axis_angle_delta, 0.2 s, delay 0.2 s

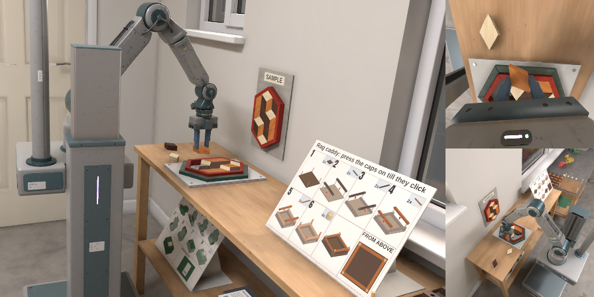R 123 -467 90, 1 0 -100, 21 -98 0, 38. Base. Camera -1525 225 585, 87 -42 -27, -41 -91 9

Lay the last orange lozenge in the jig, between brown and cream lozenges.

position: -6.8 2.7 -0.4; rotation: 0.00 0.01 1.00 17.8; gripper: 2.9
base: 0.0 0.0 0.0
